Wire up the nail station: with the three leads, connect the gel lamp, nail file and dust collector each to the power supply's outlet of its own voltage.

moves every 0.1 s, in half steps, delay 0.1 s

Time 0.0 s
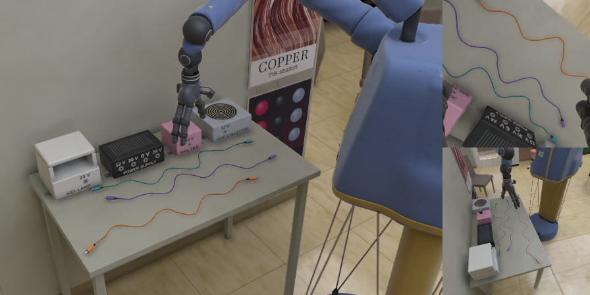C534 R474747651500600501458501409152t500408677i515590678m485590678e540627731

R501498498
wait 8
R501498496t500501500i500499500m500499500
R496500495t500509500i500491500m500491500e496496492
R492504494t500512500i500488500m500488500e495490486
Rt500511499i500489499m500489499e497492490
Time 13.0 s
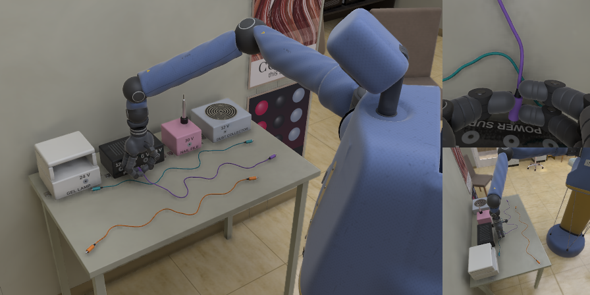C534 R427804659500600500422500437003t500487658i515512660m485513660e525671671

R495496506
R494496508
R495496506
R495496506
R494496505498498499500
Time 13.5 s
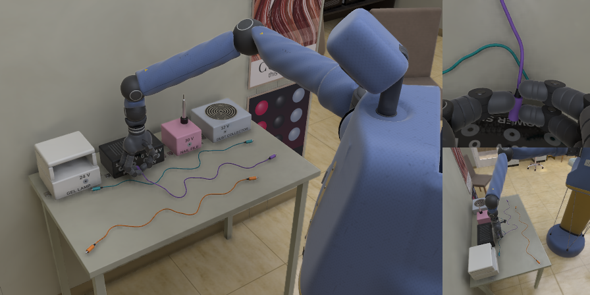C534 R425804661501600499422500437003t500487658i515512660m485513660e524671670

R494496505
R492496507
R494496508
R495496506
R495496506
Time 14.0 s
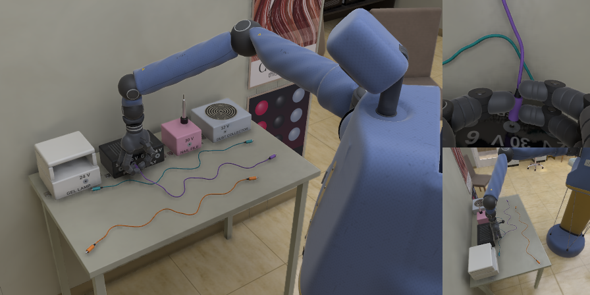C534 R423804663502600498423500436003t500487658i515512660m485513660e522672669

R494496508
R495496509
R494496511
R493496509
R491494511
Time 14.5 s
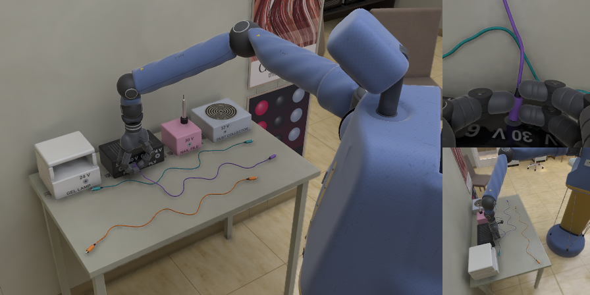C534 R422804665502600498423500436003t500487658i515512660m485513660e521672668

R491494511
R491496511
R491496511
R494496508
R496496505
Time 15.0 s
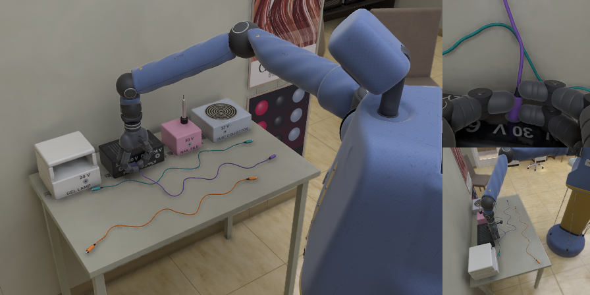C534 R422804666502600498423500436003t500487658i515512659m485513660e520673668

R500496500
R502496497
R504496495
hold
hold
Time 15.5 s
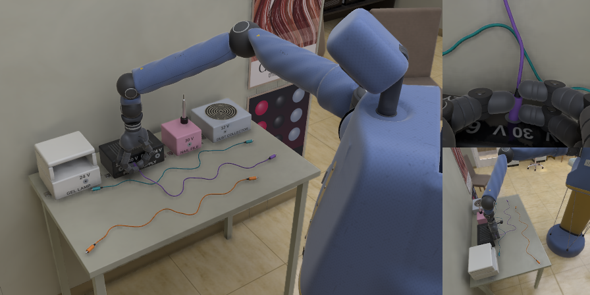C534 R422804666501600498423500436003t500487658i515511659m485513660e521672668

hold
R501496498
Rt500511493i500491495m500489494
R501498498t500502497i500499498m500497497
Rt500494501i500506501m500505500
Rt500492502i500508501m500506500
Rt500492502i500509501m500506500
R501496498t500496500i500504500
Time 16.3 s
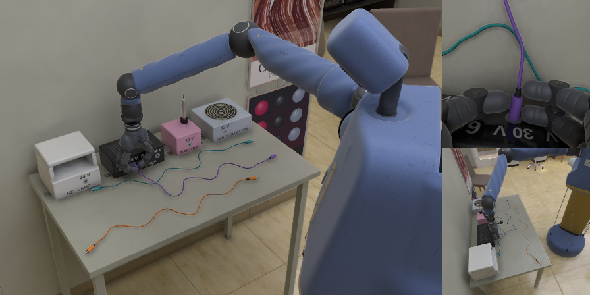C534 R422805666501600498423500436014t500481659i515517660m485518660e521672668

Ri500501500m500501500
hold
Rt500501500
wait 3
R511478496t500492500i500508500m500508500
R524460496e517478511
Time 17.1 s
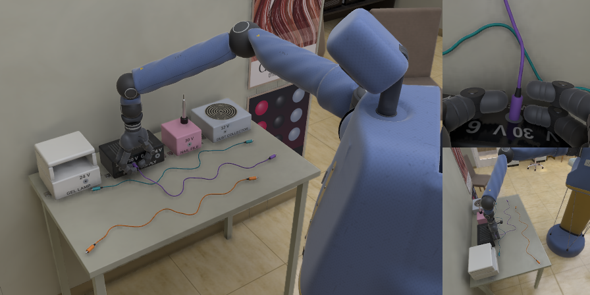C534 R422804666501600498423500436019t500479658i515520660m485520660e521672668

R553454500500504500500
R582462508500508500500
R611478520500522500500t500499500
R623486527498534499500e613500557
R629494529498544499500e615504551
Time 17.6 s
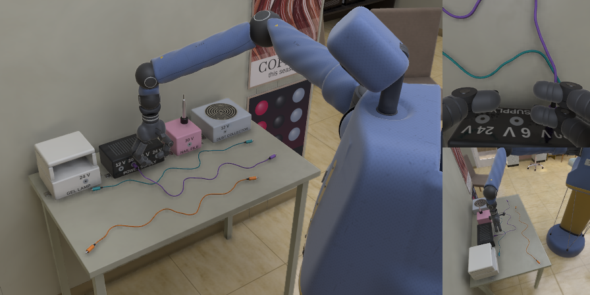C534 R441796669501600499416500445034t500471658i515528660m485528660e537667678

R625494528498550499500
R625494528500552500500
R628498528501552498500
R629494529500552497500
R628494528498552499500
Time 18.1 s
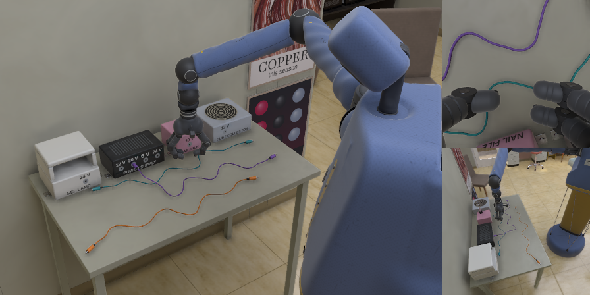C534 R474795676500600499401500487034t500471658i515528660m485528660e571669690

R628496528498552499500e627508515
R626496529500552500500e626506507
R625494528501552498500
R628494528500552497500
R626494529500552497500
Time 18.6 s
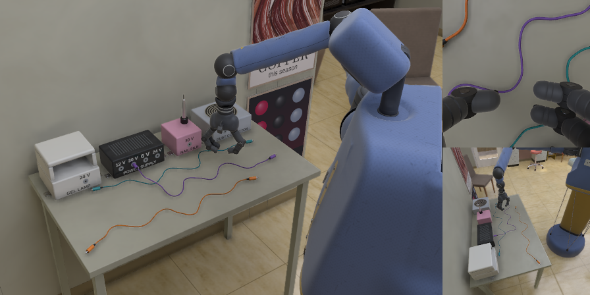C534 R507795684499600500406499534034t500471658i515528660m485528660e606672693

R626496529498552499500
R626498529501550498500
R625504528501546498500
R612514526501536498500
R595526521498522499500e580518471
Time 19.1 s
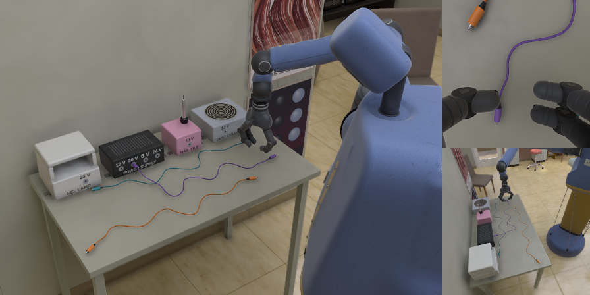C534 R540795691499600500430499571034t500471658i515528660m485528660e640676687

R567532514498510499500
R539528508500504500500
R519516502
R506504499
hold
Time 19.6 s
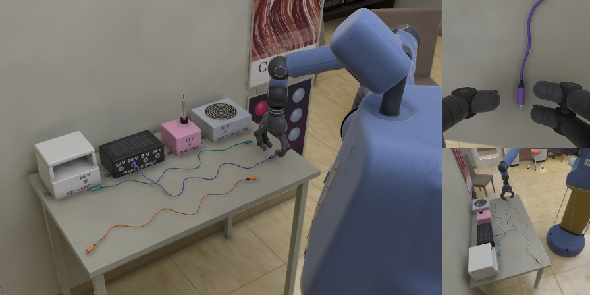C534 R552802694500600500435500576034t500471658i515528660m485528660e653679682

hold
R500506500
R499516502500498500500t500505500i500496500m500496500
R496526505501496498500t500506500i500495500m500495500
R498532506501496498500i500495500
R499534504502496501500t500502499i500498499m500498499
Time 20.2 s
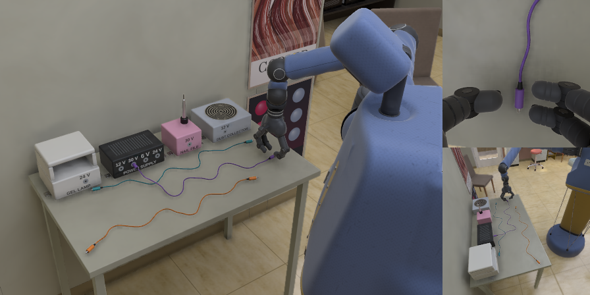C534 R552806695500600500434500575028t500475658i515525660m485525660e651678683

R500532500t500500501i500499500m500499500
R500524500t500501499i500497499m500497499
R501514498t500506497i500493498m500493498
R501506498t500500501i500500501m500500501
R502504497t500502502i500497502m500497502
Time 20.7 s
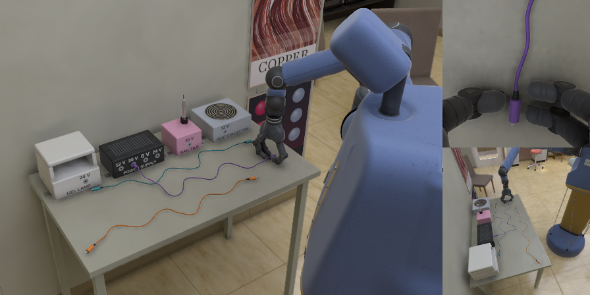C534 R551813696500600500433500574019t500478657i515520659m485520659e647678684

Rt500502502i500497502m500497502
hold
Rt500503501i500496501m500496501
Rt500503501i500496501m500496501
Rt500503501i500496501m500496501
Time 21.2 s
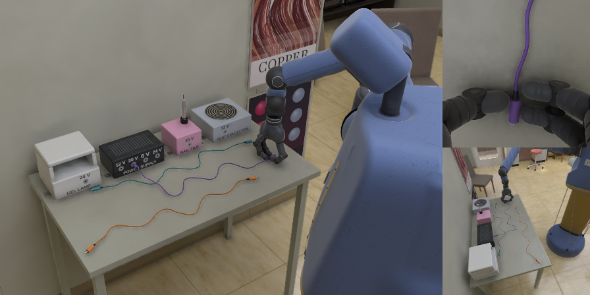C534 R551813696500600501433499574012t500482658i515516659m485516659e647678684

Rt500498501i500496501m500501501
Ri500495501
hold
Ri500495501
hold
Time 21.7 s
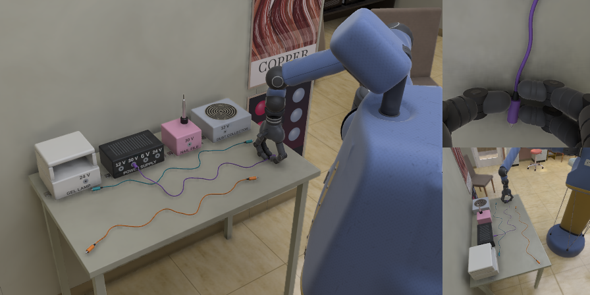C534 R551813696499600501433499574007t500482657i515510660m485514659e648678684

Rt500503500i500499500m500498500
Rt500509497i500495497m500494498
Rt500514493i500490494m500489495
Rt500514492i500488493m500488494
Rt500513493i500488494
